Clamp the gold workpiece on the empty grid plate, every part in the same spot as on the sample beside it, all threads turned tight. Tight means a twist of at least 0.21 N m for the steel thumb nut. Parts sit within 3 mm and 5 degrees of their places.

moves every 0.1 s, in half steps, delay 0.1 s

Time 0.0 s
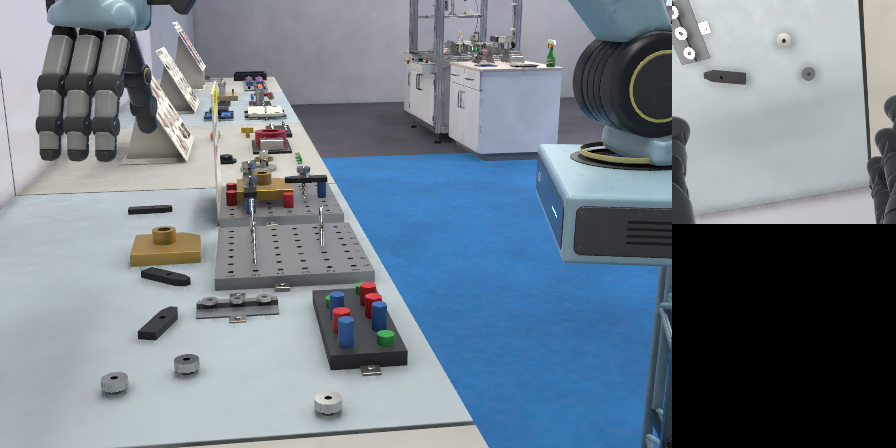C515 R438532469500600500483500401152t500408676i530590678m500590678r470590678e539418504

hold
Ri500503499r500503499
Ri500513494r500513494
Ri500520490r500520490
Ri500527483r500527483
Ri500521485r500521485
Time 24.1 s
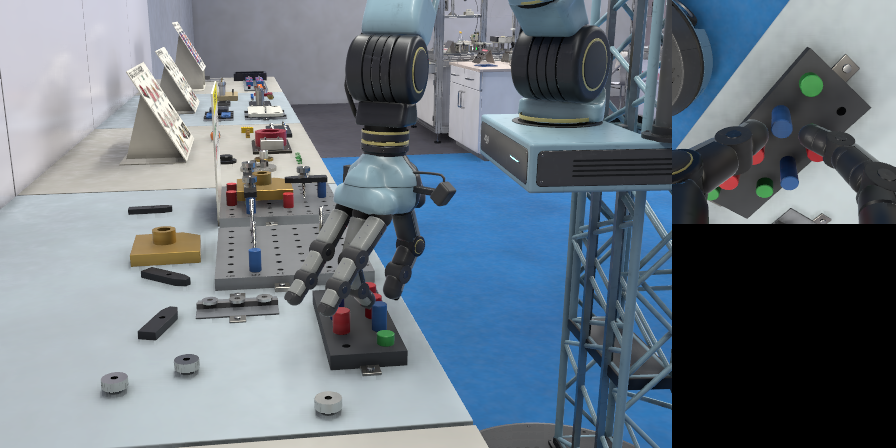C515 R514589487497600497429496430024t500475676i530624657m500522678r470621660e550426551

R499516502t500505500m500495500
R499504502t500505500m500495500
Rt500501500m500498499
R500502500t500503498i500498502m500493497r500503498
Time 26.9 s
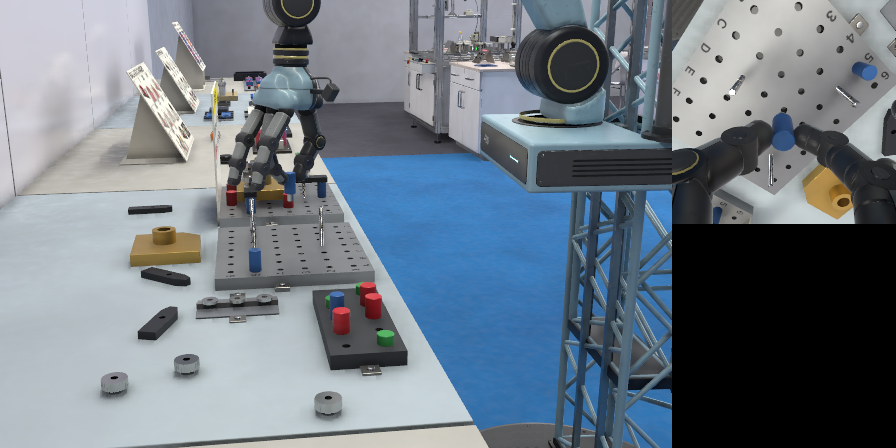C515 R480567578497600496429495430015t500479676i530595676m500517678r470595676e555409602

R433504603
R432516600
R435530593
R453556566
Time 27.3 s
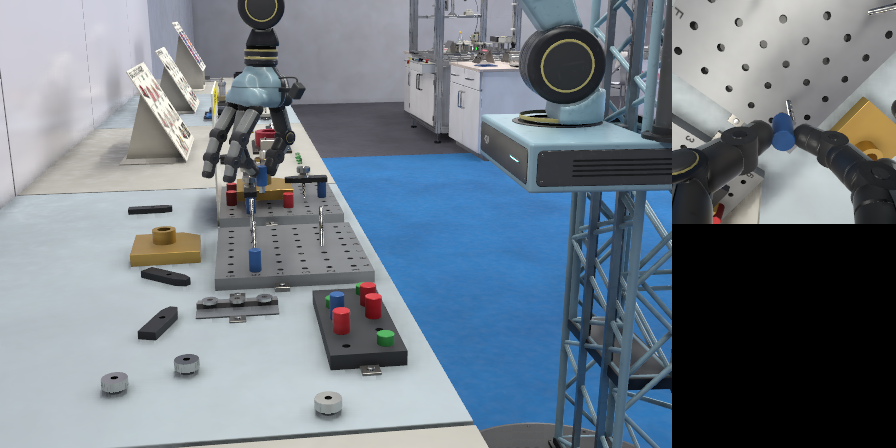C515 R466569600497600496429495430015t500479676i530595676m500517678r470595676e547413611

R473576536
R489572513
R497552501
R503532499
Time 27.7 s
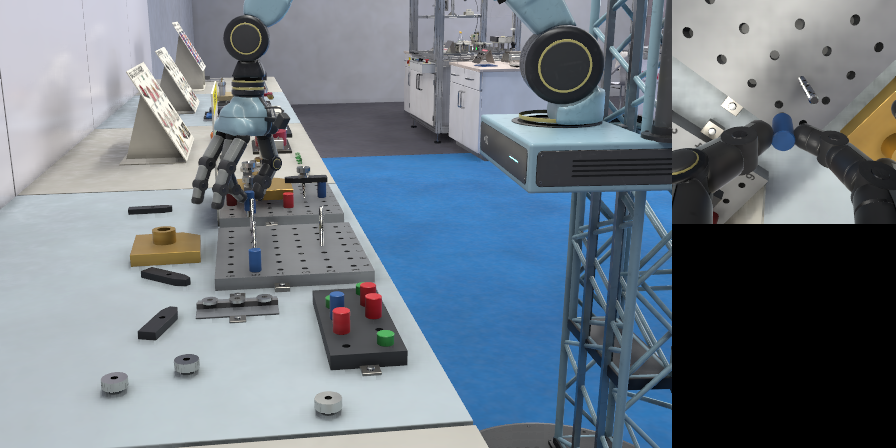C515 R460584608498600496429496430015t500479676i530595676m500517678r470595676e533421616

R503518499
R501508498
hold
hold
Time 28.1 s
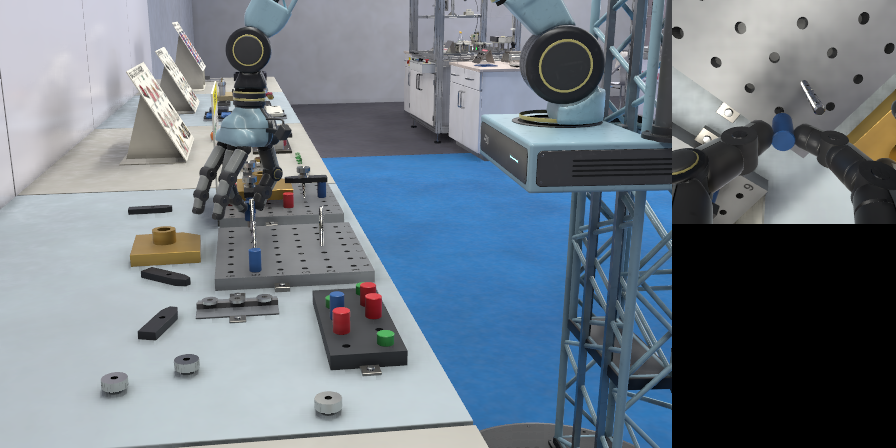C515 R460587607497600497429495430015t500479676i530595676m500517678r470595676e530424615

hold
R503502499503500499500
R504506500
R503510499
R502512501
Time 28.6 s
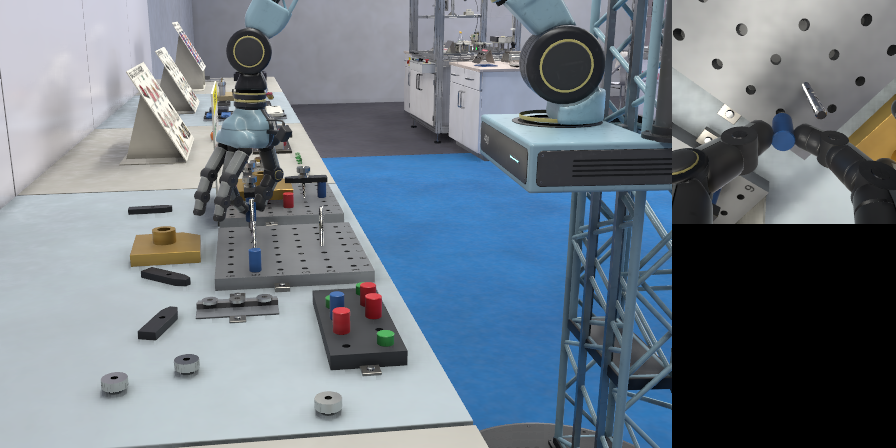C515 R461588607497600498429496430015t500479676i530595676m500517678r470595676e530424614

R500516500
R500518500
R500512500
hold
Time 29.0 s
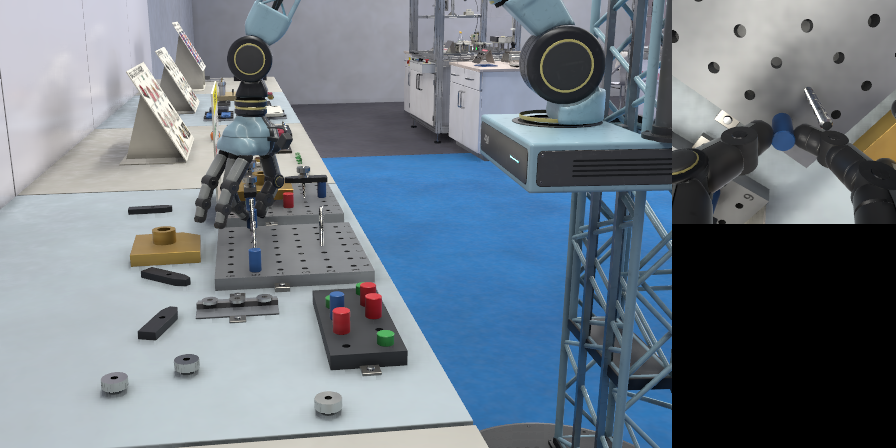C515 R461591607497600498429497430015t500479676i530595676m500517678r470595676e527426614

hold
hold
R500502500t500506498m500492497
Rt500502499m500497499
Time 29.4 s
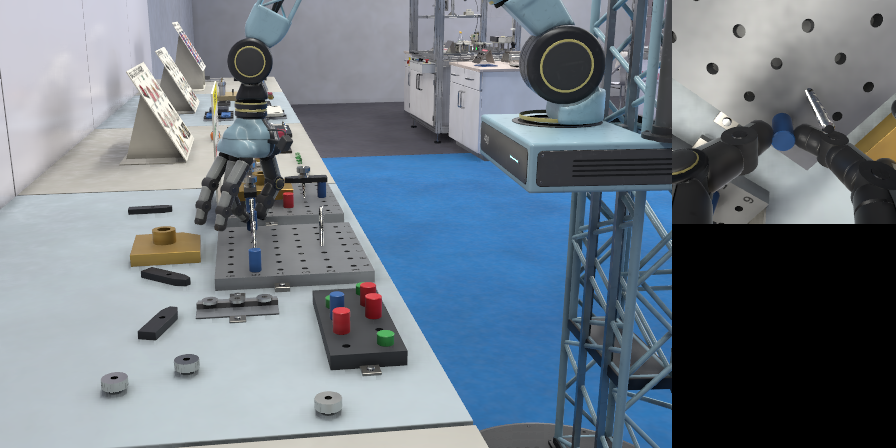C515 R461592607497600498429496430015t500479676i530595676m500517678r470595676e527426614

Rt500499500m500501500
hold
R500498500t500499500m500501500
R500492500t500499500
